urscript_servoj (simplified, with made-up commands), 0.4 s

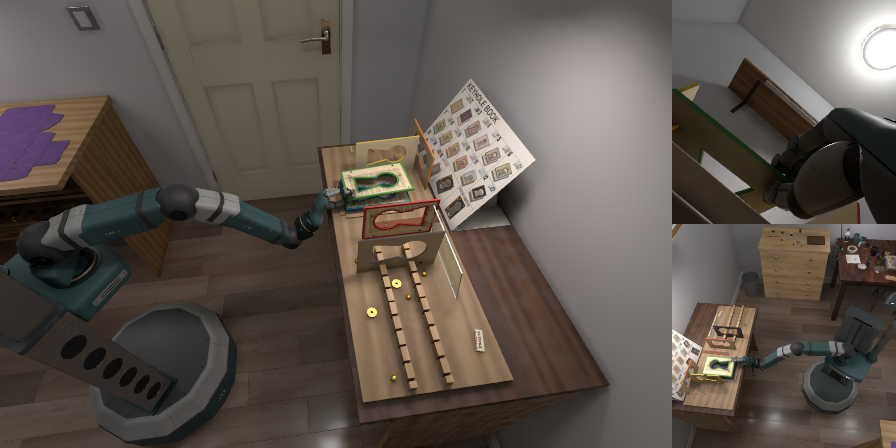R joints 52 74 65 -89 -4, 563 -620 82, 58 -81 5, 2 7 100, 0, tips 15 39 124, 24 53 125, 6 54 125. Torso joints 486. Base. Camera -102 -868 811, 58 26 -77, 39 -92 -2
servoj([0.9050, 1.2994, 1.1279, -1.5524, -0.0723])
rq_move(255)
set_thumb([0.015, 0.039, 0.124])
set_index([0.024, 0.053, 0.125])
set_middle([0.006, 0.054, 0.125])
set_torso([0.486])
set_base([0.000, 0.000, 0.0000])

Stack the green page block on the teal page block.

servoj([0.9048, 1.2886, 1.1541, -1.5671, -0.0675])
set_thumb([0.018, 0.059, 0.116])
set_index([0.021, 0.043, 0.121])
set_middle([0.005, 0.045, 0.121])
set_base([0.000, 0.000, 0.0001])
